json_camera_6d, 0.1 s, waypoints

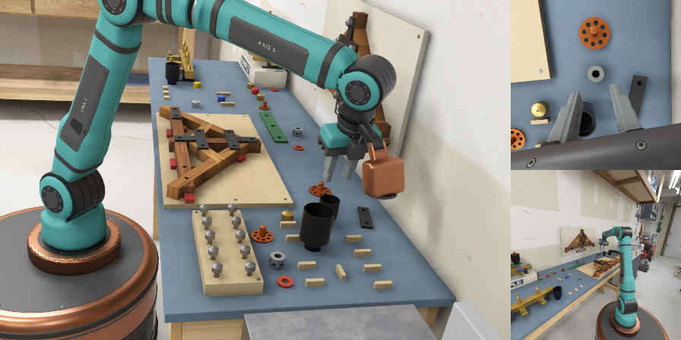R 171 8 1087, -14 74 66, 95 -10 30, 34. Base. Camera 560, 10 -89 -44
{"arm": {"position": [0.171, 0.008, 1.087], "rotation": [-0.286, -0.669, 0.686, 0.948, -0.096, 0.302], "gripper": 0.034}, "base": [0.000, 0.000, 0.000]}

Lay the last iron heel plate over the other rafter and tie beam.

{"arm": {"position": [0.216, 0.039, 1.055], "rotation": [-0.031, -0.699, 0.715, 0.995, 0.049, 0.091], "gripper": 0.034}, "base": [0.000, 0.000, 0.000]}
